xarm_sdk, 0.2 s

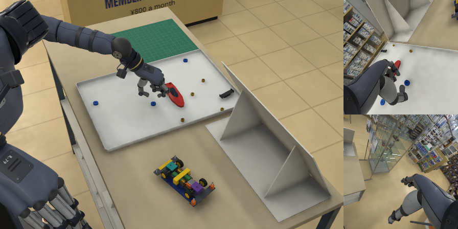R 472 -189 468, 0 0 -100, 100 0 0, 96, tips 15 -12 123, 21 106 124, 4 106 125, -13 107 122, -28 104 102. L 271 536 37, 0 0 -100, -94 -34 0, 16, tips 17 -25 106, 17 -69 108, 6 -43 75, -10 -40 66, -21 -39 60. Base. Camera 789 -418 1010, -30 65 -70, 91 42 0
right.set_servo_cartesian([472.3, -189.2, 467.8, -179.9, 0.0, 89.9])
right.set_gripper_position(850)
right.move_thumb(14.9, -12.1, 123.1)
right.move_index(21.1, 105.7, 124.2)
right.move_middle(3.9, 106.3, 125.3)
right.move_ring(-12.5, 106.7, 121.6)
right.move_little(-28.1, 104.4, 102.2)
left.set_servo_cartesian([270.6, 535.6, 36.8, -179.9, -0.2, -69.9])
left.set_gripper_position(145)
left.move_thumb(16.7, -24.8, 106.5)
left.move_index(17.1, -69.0, 107.5)
left.move_middle(6.2, -43.5, 74.5)
left.move_ring(-9.8, -40.0, 66.4)
left.move_little(-21.2, -38.5, 59.7)
base.move(0.0, 0.0, 0.0)

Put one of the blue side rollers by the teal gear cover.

right.set_servo_cartesian([472.5, -189.3, 467.8, -180.0, 0.0, 89.9])
right.move_thumb(14.9, -12.0, 123.1)
left.set_servo_cartesian([270.7, 535.7, 25.7, -179.9, -0.2, -69.9])
left.set_gripper_position(142)
left.move_thumb(16.8, -24.5, 106.0)
left.move_index(17.1, -69.0, 107.4)
left.move_middle(6.9, -43.6, 74.2)
left.move_ring(-10.7, -40.2, 66.0)
left.move_little(-20.9, -38.4, 59.6)
base.move(0.1, 0.1, 0.0)
